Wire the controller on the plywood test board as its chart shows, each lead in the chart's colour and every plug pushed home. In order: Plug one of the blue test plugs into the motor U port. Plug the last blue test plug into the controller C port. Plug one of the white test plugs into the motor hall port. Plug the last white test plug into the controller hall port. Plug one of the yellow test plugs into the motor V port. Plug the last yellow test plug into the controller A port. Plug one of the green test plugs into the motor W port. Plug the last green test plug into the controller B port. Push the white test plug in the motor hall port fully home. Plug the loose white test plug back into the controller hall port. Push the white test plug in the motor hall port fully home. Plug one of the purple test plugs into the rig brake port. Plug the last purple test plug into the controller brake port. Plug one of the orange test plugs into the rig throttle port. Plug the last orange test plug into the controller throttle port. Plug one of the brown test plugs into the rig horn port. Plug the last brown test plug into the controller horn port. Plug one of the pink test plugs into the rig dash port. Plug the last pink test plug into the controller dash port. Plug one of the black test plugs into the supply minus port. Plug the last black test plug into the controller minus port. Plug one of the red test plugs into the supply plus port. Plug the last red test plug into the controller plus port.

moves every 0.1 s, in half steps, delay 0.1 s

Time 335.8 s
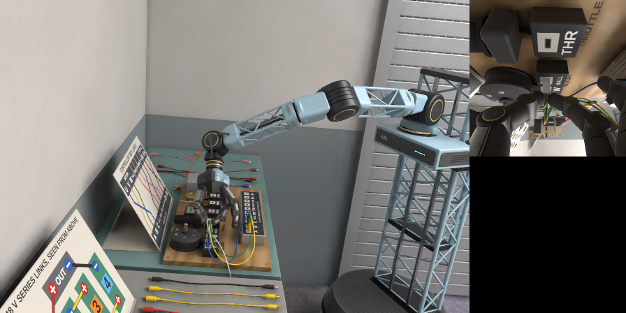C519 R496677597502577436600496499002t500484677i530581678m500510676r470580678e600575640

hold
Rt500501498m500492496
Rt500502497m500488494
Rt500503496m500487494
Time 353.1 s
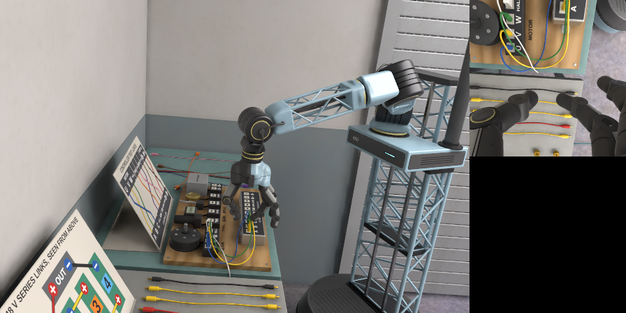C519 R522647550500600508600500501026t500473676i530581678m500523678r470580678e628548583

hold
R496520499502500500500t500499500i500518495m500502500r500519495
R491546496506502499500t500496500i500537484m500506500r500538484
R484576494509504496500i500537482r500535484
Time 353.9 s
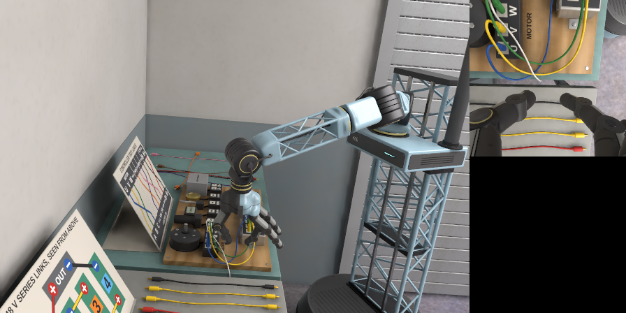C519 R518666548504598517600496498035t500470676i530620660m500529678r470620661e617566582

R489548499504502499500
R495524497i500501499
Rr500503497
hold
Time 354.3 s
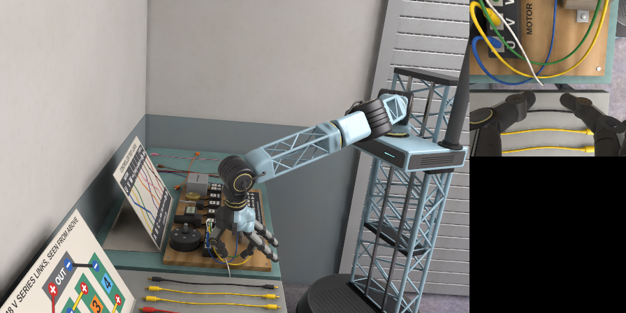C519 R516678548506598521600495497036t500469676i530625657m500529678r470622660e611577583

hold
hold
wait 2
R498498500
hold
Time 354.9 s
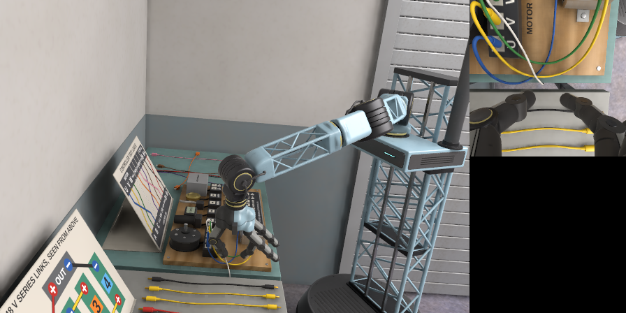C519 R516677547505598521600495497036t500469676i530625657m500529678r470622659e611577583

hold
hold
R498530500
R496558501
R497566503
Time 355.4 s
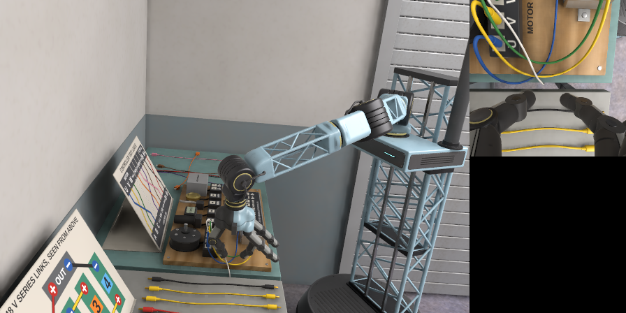C519 R515679547505598521600495497036t500469676i530625657m500529678r470622659e611579584

R500550500
R500534502
R499524504
R502514510
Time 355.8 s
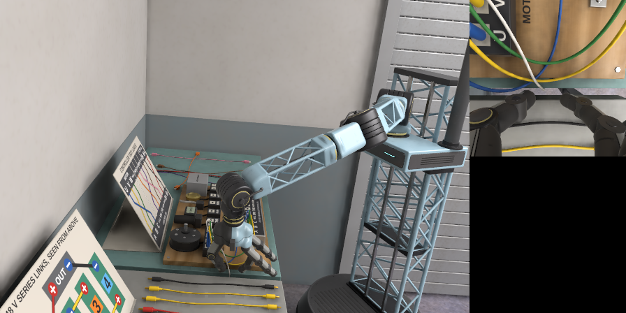C519 R515690547506598521600495497036t500469676i530625657m500529678r470622659e608586584

R508506515
R512502516
R513502517500500498500
R518502514
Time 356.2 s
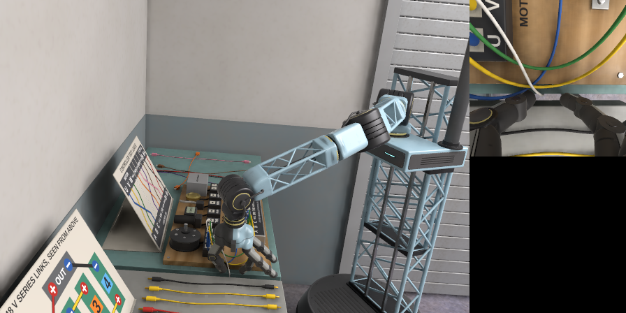C519 R516692550505598520600496497036t500469676i530625657m500529678r470622659e611585583

R521504509
R521506503
R521506501
R516506500
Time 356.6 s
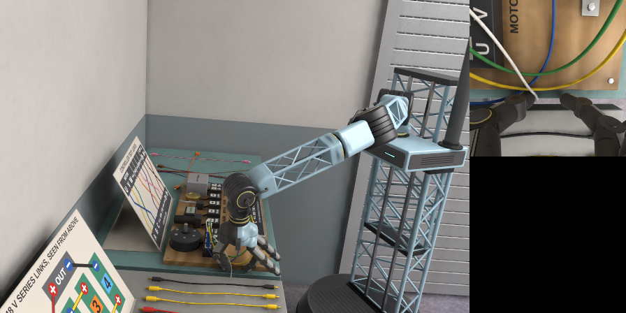C519 R520692552505598520600495497037t500468676i530625657m500529678r470622659e615582581

R510506500501500498500
R504506501t500502500
hold
Rt500503500
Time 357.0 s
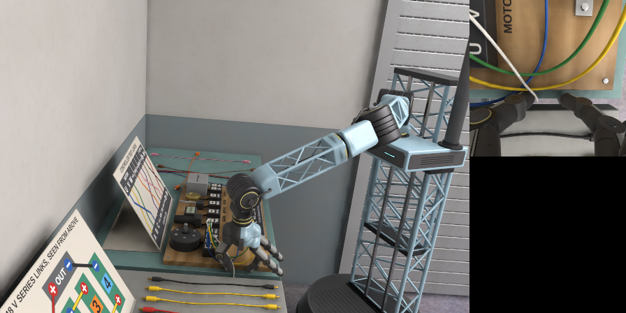C519 R521692552505598521600496497037t500468676i530625657m500529678r470622659e617581580

hold
hold
Rt500503500
Rt500503500
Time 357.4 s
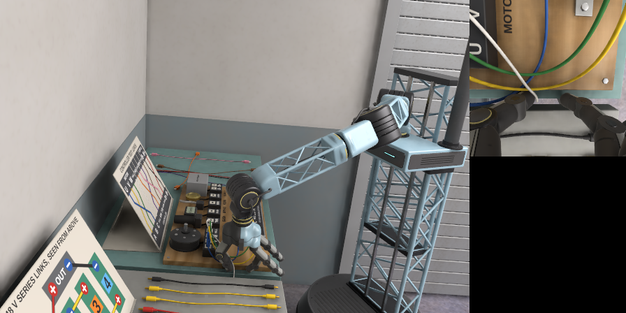C519 R521692552505598521600496497037t500468676i530625657m500529678r470622659e617582580

R504504501
R504500501t500503500
R508498500t500503500
R516498500
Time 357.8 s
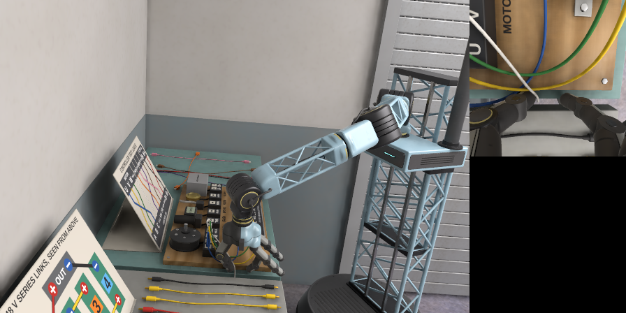C519 R522692552505598521600495497036t500470676i530625657m500529678r470622659e617581580

R523498501
R525500500
R525500502t500500499
R523500501
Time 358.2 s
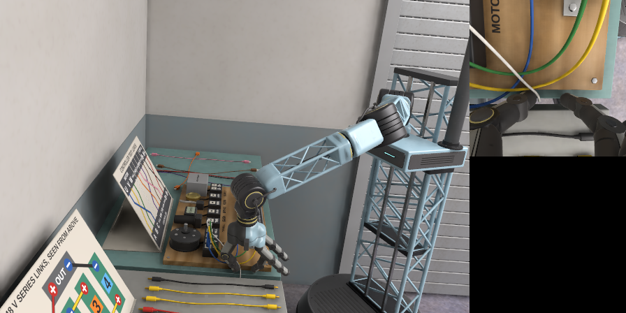C519 R526692552506598521600495497034t500471676i530625657m500529678r470622659e621579579

R516500500
R506500501t500499500
hold
hold
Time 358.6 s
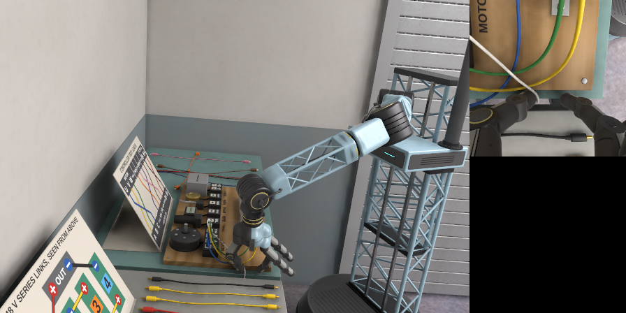C519 R529692552506598521600495497035t500470675i530625657m500529678r470622659e624578578

hold
Rt500499500
hold
hold
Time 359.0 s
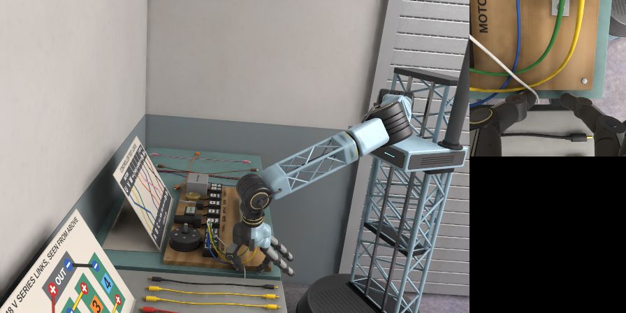C519 R529692552506598521600495497035t500470676i530625657m500529678r470622659e624578578

hold
R508500500
R516500500
R523500501
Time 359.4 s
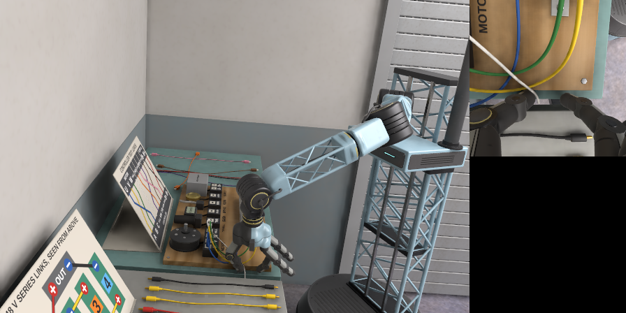C519 R530692552506598521600494497036t500469676i530625657m500529678r470622659e624578577

R527500500
R527500500
R525500500t500502500
R525500502
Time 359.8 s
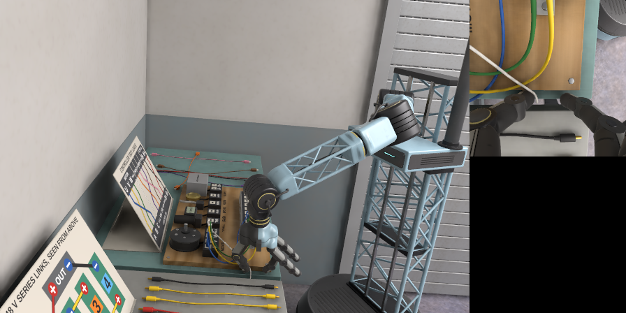C519 R535692552506598521600495497037t500468676i530625657m500529678r470622659e629576576

R523500501
R515500501t500503500
R506500500
Rt500504500
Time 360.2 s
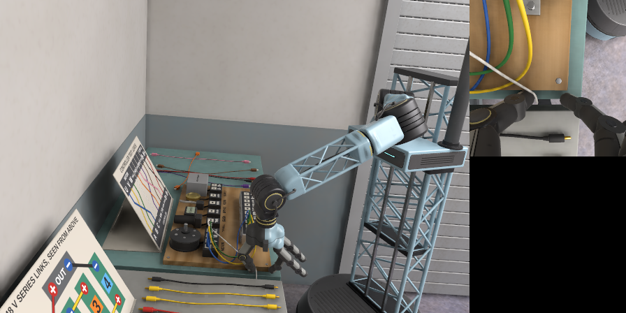C519 R539691552506598521600495497038t500467676i530625657m500529678r470622659e633574575

hold
hold
hold
hold
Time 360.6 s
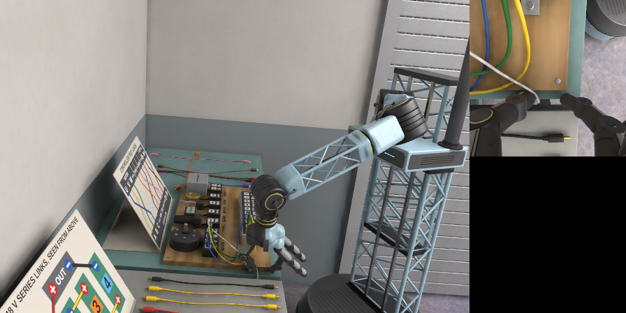C519 R539691552506598521600495497036t500469676i530625657m500529678r470622659e633574575

hold
hold
R502500500
R506498501t500502499
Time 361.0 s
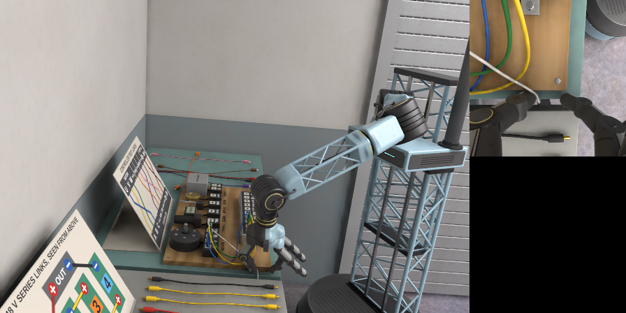C519 R539691552506598521600495497036t500470676i530625657m500529678r470622659e633574575

R513498501
R515498501
R510500500
Rt500501500
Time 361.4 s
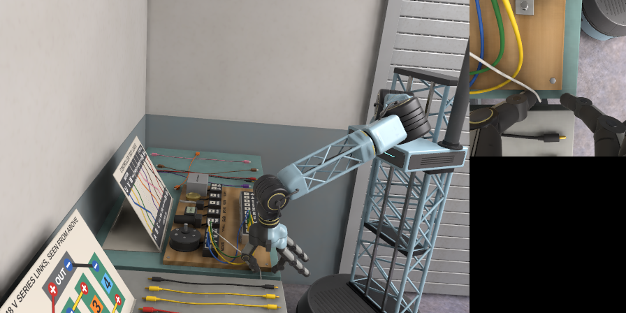C519 R541691552506598521600495497035t500470676i530625657m500529678r470623659e635573574

hold
Rt500500499
Rt500500499
Rt500499500
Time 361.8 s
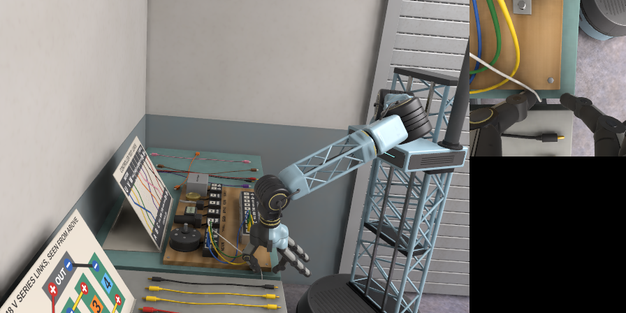C519 R542691552506598521600495497035t500470676i530625657m500529678r470623659e636573574

hold
hold
hold
hold
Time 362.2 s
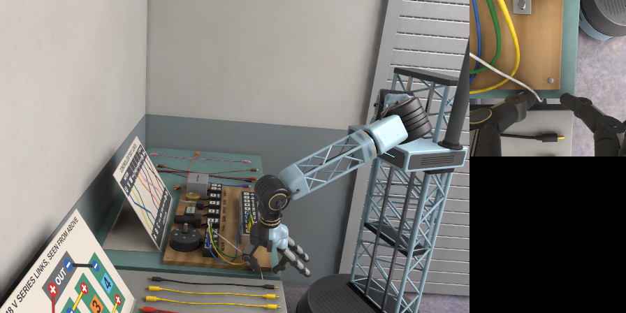C519 R542691552506598521600494497036t500469676i530625657m500529678r470623659e636573574

hold
hold
hold
hold
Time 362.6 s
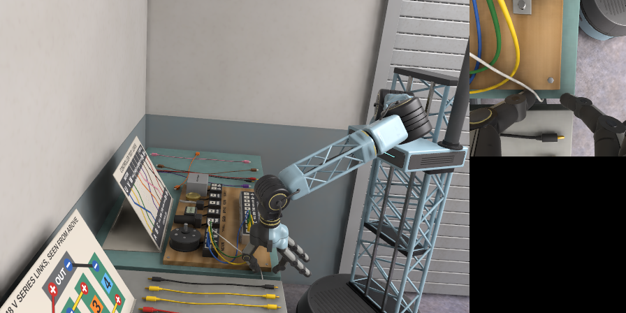C519 R542691552506598521600494497036t500469676i530625657m500529678r470623659e636573574

hold
hold
hold
hold
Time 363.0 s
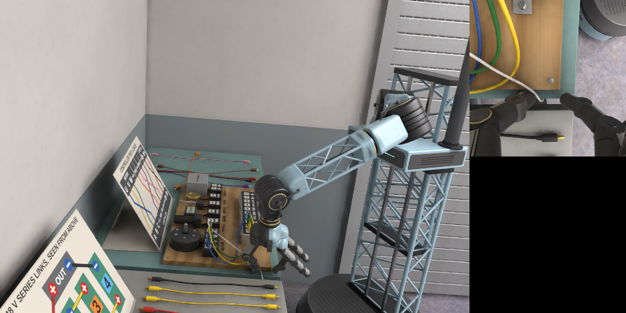C519 R542691552506598521600494497036t500469676i530625657m500529678r470623659e636573574

R509500502t500501501
R517500502
R523500501
R525502500
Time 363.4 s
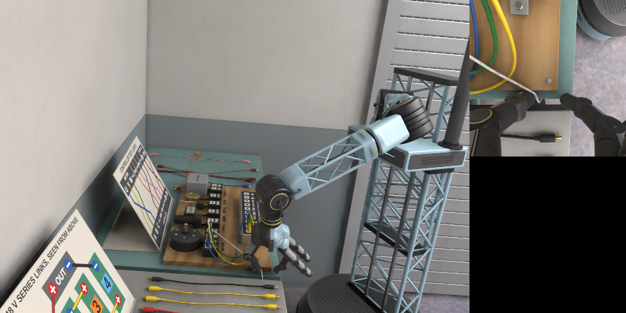C519 R543691552506598521600495497038t500468677i530625657m500529678r470623659e637572574

R527502502t500504499
R529502501
R529502501t500505498
R527502500t500506498
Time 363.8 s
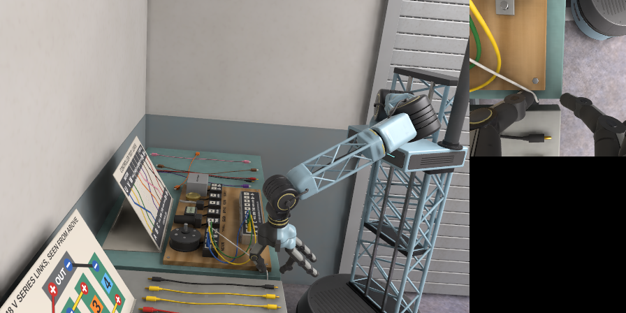C519 R548691552505598521600495497039t500467677i530625657m500529678r470623659e642571573

R517502502
Rt500505499
hold
hold
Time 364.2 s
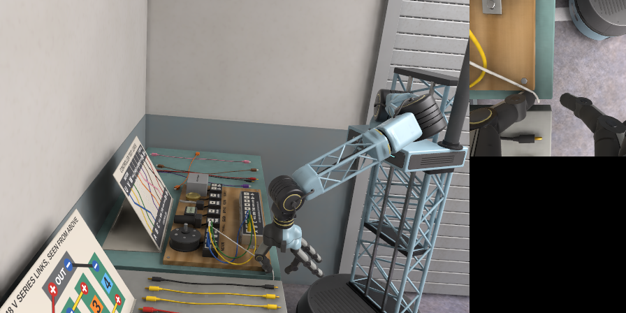C519 R551691552506598521600495497036t500469676i530625657m500529678r470623659e645570573

Rt500504499
hold
hold
R502500500
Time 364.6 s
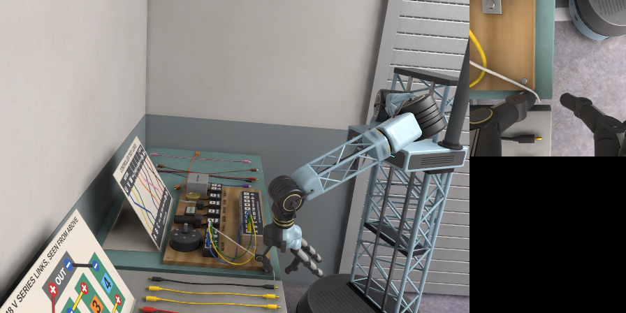C519 R552691552506598521600495497035t500470676i530625657m500529678r470623659e645570573

R504500499
R510500500t500502500
R516502498
R520502499t500501500
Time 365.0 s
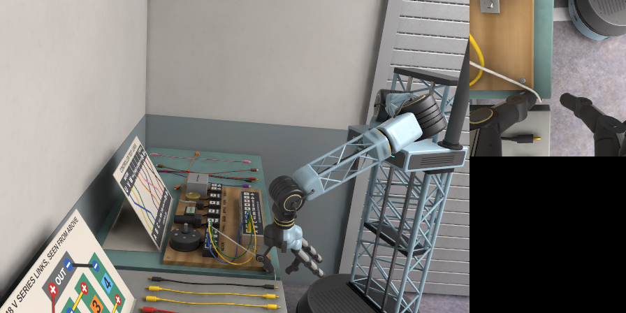C519 R552691552506598521600494497034t500471675i530625657m500529678r470623659e645570572

R521500501
R521498503
R523500501t500500501
R521500503t500499500
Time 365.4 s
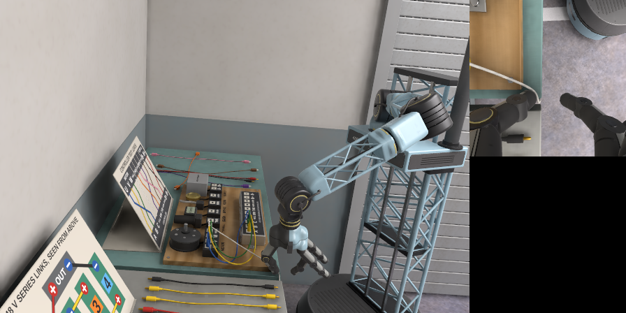C519 R557691552506598521600495497034t500471676i530625657m500529678r470623659e649568572

R515500502
R509500502
hold
hold
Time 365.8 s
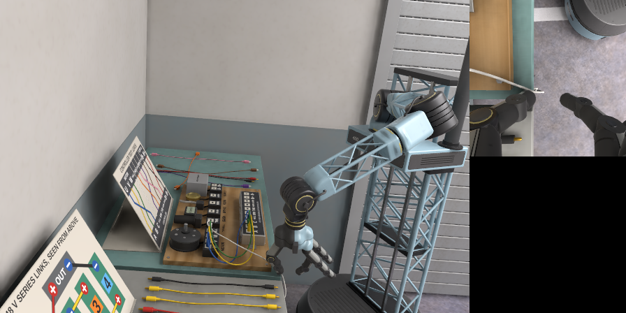C519 R560691552506598521600495497035t500470676i530625657m500529678r470623659e652567572

Rt500499500
hold
hold
hold
